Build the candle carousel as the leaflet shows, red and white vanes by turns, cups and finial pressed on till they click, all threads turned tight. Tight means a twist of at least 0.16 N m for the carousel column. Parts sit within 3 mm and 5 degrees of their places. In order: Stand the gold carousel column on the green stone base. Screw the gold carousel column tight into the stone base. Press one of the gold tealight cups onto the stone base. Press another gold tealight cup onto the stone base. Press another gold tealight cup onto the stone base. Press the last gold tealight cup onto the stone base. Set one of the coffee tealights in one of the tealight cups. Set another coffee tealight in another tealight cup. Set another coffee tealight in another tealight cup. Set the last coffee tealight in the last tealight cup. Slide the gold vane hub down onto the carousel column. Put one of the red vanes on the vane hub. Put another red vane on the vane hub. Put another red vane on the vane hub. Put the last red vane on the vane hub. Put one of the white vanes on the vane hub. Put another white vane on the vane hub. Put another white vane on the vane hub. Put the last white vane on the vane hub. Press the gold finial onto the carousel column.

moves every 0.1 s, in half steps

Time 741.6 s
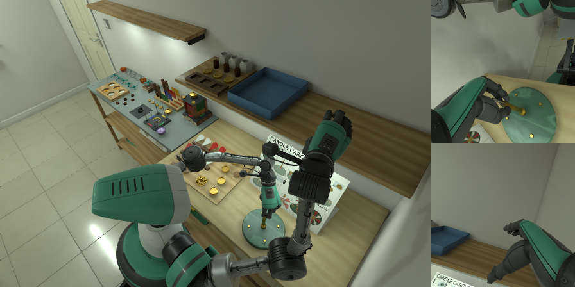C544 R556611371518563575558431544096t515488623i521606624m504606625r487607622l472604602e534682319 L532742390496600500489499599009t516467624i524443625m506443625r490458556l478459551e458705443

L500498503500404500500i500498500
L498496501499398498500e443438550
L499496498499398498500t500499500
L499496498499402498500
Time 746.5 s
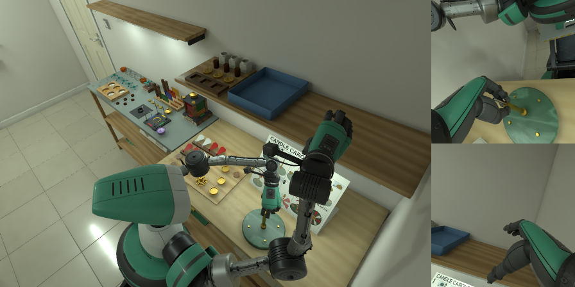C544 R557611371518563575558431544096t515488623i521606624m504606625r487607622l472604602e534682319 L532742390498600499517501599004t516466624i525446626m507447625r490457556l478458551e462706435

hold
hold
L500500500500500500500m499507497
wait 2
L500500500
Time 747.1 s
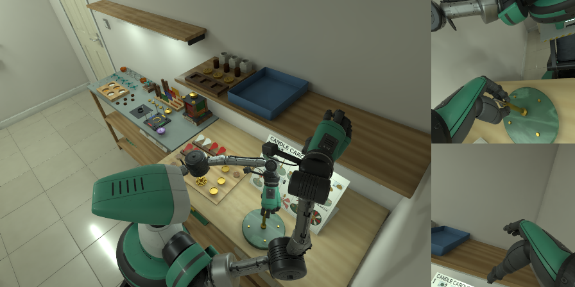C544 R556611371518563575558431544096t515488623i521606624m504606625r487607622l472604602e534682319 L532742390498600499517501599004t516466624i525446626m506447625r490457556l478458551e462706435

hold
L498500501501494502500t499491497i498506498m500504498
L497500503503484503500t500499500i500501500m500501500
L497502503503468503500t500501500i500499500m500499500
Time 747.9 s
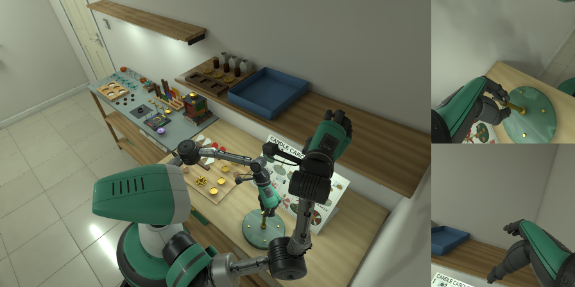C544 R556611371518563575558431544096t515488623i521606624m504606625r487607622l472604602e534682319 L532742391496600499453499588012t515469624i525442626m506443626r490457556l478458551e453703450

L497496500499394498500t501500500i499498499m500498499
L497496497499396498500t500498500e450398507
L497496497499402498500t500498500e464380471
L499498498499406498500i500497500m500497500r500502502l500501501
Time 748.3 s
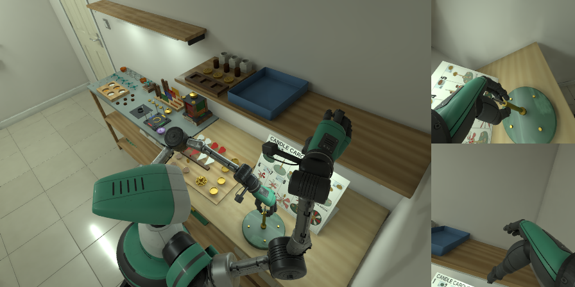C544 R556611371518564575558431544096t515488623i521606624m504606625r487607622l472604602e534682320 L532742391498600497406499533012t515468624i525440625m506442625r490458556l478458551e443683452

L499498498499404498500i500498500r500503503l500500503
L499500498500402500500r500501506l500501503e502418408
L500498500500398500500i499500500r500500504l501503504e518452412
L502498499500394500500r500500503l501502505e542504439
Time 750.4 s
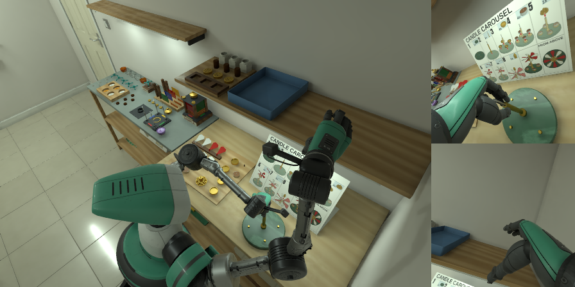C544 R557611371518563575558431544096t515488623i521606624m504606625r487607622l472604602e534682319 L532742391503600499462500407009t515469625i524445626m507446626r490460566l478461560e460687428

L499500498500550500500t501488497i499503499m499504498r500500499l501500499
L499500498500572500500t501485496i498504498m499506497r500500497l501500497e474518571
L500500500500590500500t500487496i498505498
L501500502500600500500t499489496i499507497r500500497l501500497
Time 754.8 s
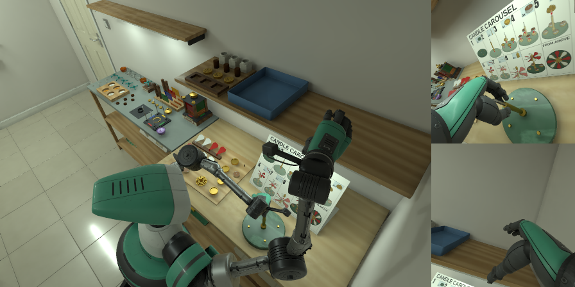C544 R556611371518563575558431544096t515488623i521606624m504606625r487607622l472604602e534682319 L532742391503600499470500405013t516468624i523439625m505441625r490458558l478459552e460685424

L498500501500504500500
L498500501500506500500t499502501i500504501m501505500e502512511
L500500500500506500500i500504500m500500499e502514511
L499500498500508500500i500505500m500500499e504514510
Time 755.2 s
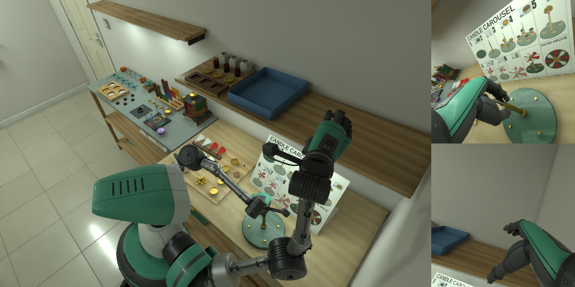C544 R556611371518564575558431544096t515488623i521606624m504606625r487607622l472604602e534682319 L532742391503600499467500406011t515470625i524443626m507445626r490459565l479461560e460687426

L499498498500516500500i500506500e496504517
L500500500500528500500t500494499i499502499m500503499
L499500498500548500500t501488497i498504498m499506498r500500498l500500498
L499500498500568500500t502484495i498505497m499508497r500500497l501500497e479518564
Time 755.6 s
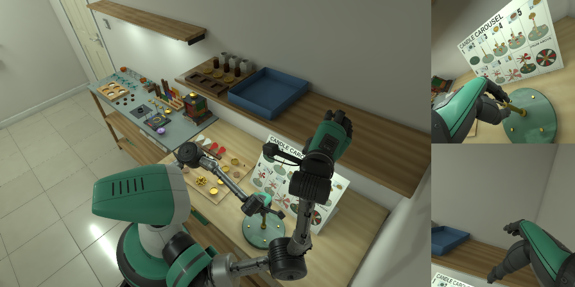C544 R557611371518563575558431544096t515488623i521606624m504606625r487607622l472604602e534682319 L532742391503600499448500415007t515468624i524446626m506445625r490459565l479461559e458687432

L498500501500586500500t501489497m499506498
L498500501498594501500t499490497r500500497l501499497
L500500500498598501500t498489497i499507497r500500497
L500500500500600500500t497487495i498508496m500505497l500500498e460536567
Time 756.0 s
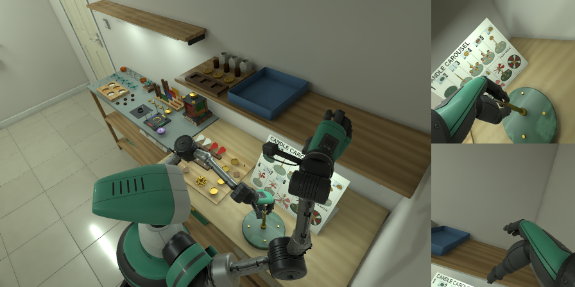C544 R557611371518563575558431544096t515488623i521606624m504606625r487607622l472604602e534682319 L532742390500600497406499466005t518466624i524445625m505447625r490459561l479460555e451693448

L498500501500600500500t497485495i498509496m500506497r500500497l500500498
L498500501498598501500t497486495l500500498
L498500501498598501500t496486495i498510496m500508496r499499497l500499498e489542523
L500500500497600500500l500499498
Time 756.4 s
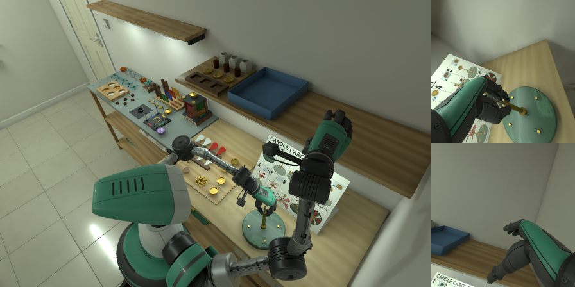C544 R557611371518564575558431544096t515488623i521606624m504606625r487607622l472604602e534682319 L532742390498600498407499538004t519465624i524445625m505448624r490459558l479460553e447702457

L500500500497600500500
L499500498498594501500t493487495i497511496m500505498r500499499l500499499e532542472
L499500498498580501500t492491497i497510497m501501500r500499499l500499499
L499498498500560500500t491492497
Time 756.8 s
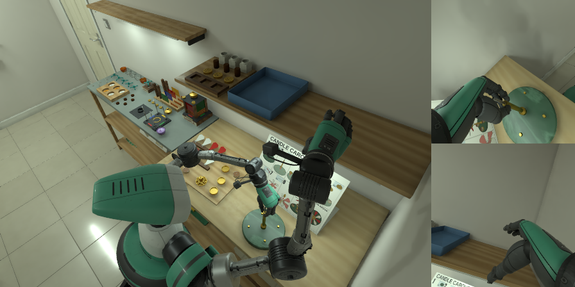C544 R557611371518564575558431544096t515488623i521606624m504606625r487607622l472604602e534682319 L532742390496600498450500587002t517464623i524443626m506451623r490458557l478459551e452711452

L497500497500532500500i498512496m501498501r500499499
L496500498t499491497i498513495m500499500
Lt503490497i497513495m500499500
Lt504489496i496514494m500500499
L497498500500500500500
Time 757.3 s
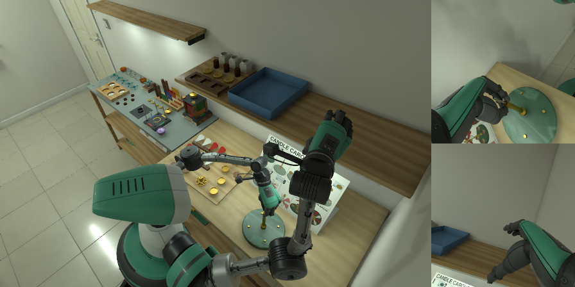C544 R557611371518564575558431544096t515488623i521606624m504606625r487607622l472604602e534682319 L532742390496600498463500593000t511463623i524444626m506452623r490457556l478458551e454712449

Lt504489497i497513495
Lm500500501
Lt505489497
L497498500502496499500t503492498i498510496
L496500498502486499500t501498499i499503499m500500499
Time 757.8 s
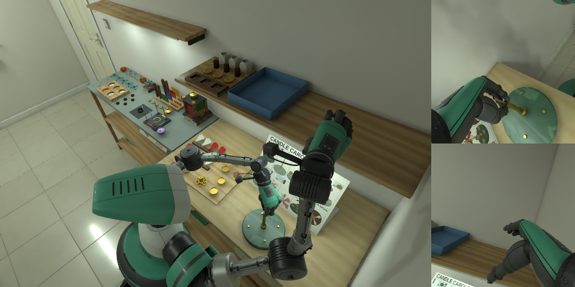C544 R557611371518564575558431544096t515488623i521606624m504606625r487607622l472604602e534682319 L533742390496600498462501593001t511463623i525443626m506452624r490457556l478458551e454712449

L496500498501478502500t500501500i500499500m500499499
L497500500500478506500t500501500i499498500m500498499
L498500501495476510500t500502500i500498500m500497500
L501500502489462518500t500503500i499498500m500497500
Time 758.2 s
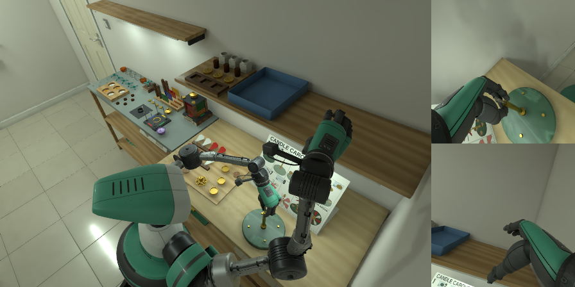C544 R557611371518564575558431544096t515488623i521606624m504606625r487607622l472604602e534682319 L532742391493600496448500586005t511465623i524441626m506450622r490457556l478458551e453712451

L502502506481448524500t501507500i500493499m501490501r500501502l500501501
L502514509476438524500t503511501i499489499m501480502r500501504l501502503e474504528
L499528508477432520500t503509501i500491499m501477502l501502505
L497544508485424510500t503504501i500496500m500489502r500501506
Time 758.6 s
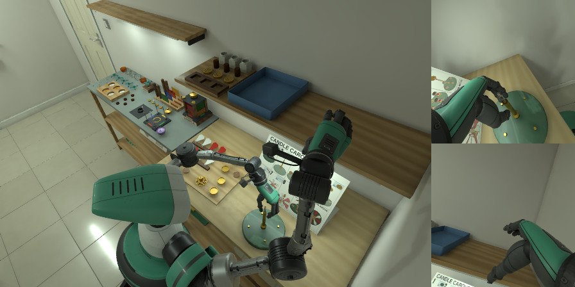C544 R556611371518563575558431544096t515488623i521606624m504606625r487607622l472604602e534682319 L533745391483595475417500556028t513474624i524431625m507432624r490458559l479460554e448713456

L493556504494418502500m500498501r500500504
L492562499499416498500t501500500m500503500r500499503l500500502
L492566497500418500500m500502500r500500502e489502509
L493568495500422500500l500500502e507522496
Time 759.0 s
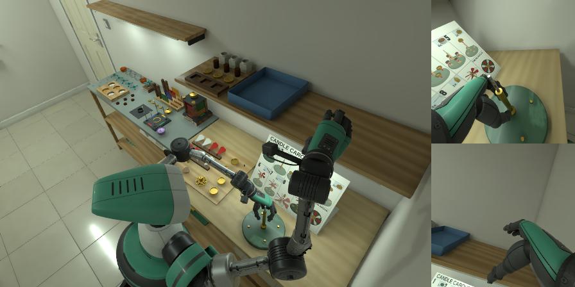C544 R556611371518563575558431544096t515488623i521606624m504606625r487607622l472604602e534682319 L531758391499595468400499500030t514475624i524431625m507430625r490458564l478461557e441711462

L496566495500428500500e521526484
L499550496502442499500r500501501l500500502e524520479
L499534496502460499500r500501501e523516477
L499520496500476500500r500501501e514510488
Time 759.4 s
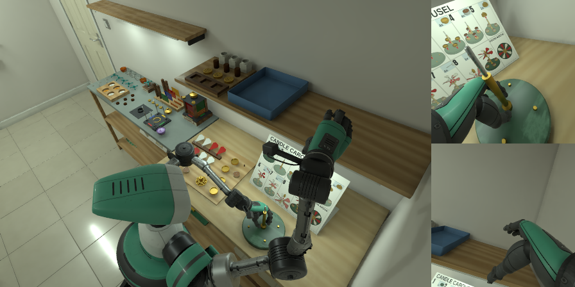C544 R557611371518564575558431544096t515488623i521606624m504606625r487607622l472604602e534682319 L531770391513595471409500459030t514475624i524431625m507430625r490460565l478461559e445716459

L500512497500488500500r500500501
hold
hold
hold
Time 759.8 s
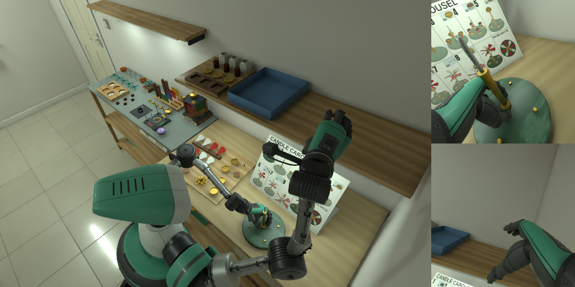C544 R556611371518564575558431544096t515488623i521606624m504606625r487607622l472604602e534682320 L532771390515595471411500454030t514475624i524431625m507430625r490460566l478461559e447717458

hold
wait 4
Lt501498500i500503500m500503500
Lt501496500i500505500m500505500
Li500506500
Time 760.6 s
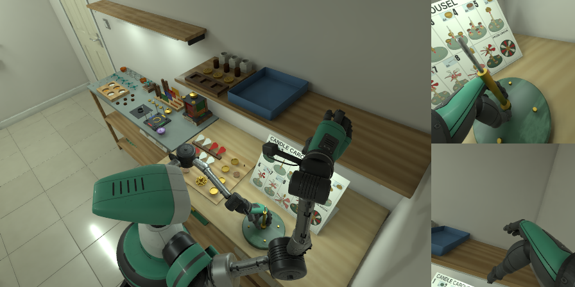C544 R556611371518563575558431544096t515488623i521606624m504606625r487607622l472604602e534682320 L532771390515595471411500454026t515474624i524433626m507433625r490460566l478461559e447717458

Lt500497500i500506500m500505500
Lt500500501i500506500m500505500
Lt500502500i499501499m500505500
Lt501491498i499506498m499504498r500500499l501500499
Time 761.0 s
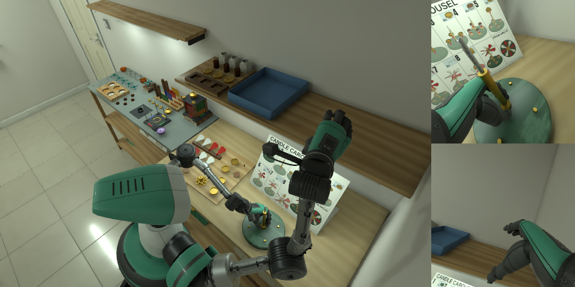C544 R557611371518563575558431544096t515488623i521606624m504606625r487607622l472604602e534682320 L532771391515595471411500454022t515474625i524437626m507437626r490460566l478461559e447717458

Lt502479493i498510496m499507496r500500497l501500497
L497500500t503472490i498515495m499512494
Lr500500497
Lt502474491i497516495m499513494r500500497l501500498
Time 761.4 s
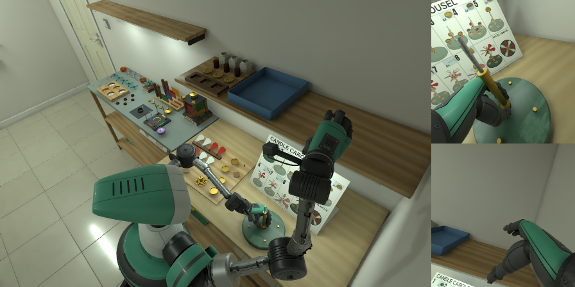C544 R557611371518563575558431544096t515488623i521606624m504606625r487607622l472604602e534682319 L532771390515595471411500454018t515470624i525438625m506437625r490460563l479461557e447717458

Ll501500498
Lr500500497l500500498
L498500501500502500500m500513494r500500497l500500498
L500500503500516500500
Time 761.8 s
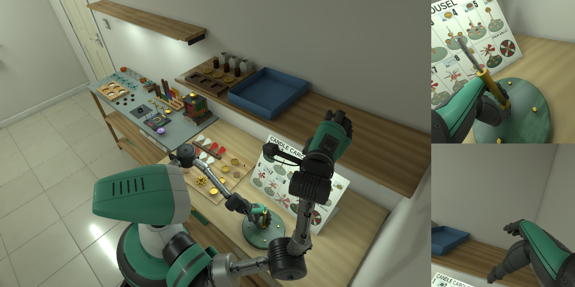C544 R557611371518563575558431544096t515488623i521606624m504606625r487607622l472604602e534682319 L532771390515595471411500454017t515470624i524438626m505438625r491460560l479460554e446717458

L500500503500530500500r500499497l500499498
L501498502500536500500
L501498502500540500500
L503498500500540500500t500474490i497516494m500512495r499499499l500499499e488492511
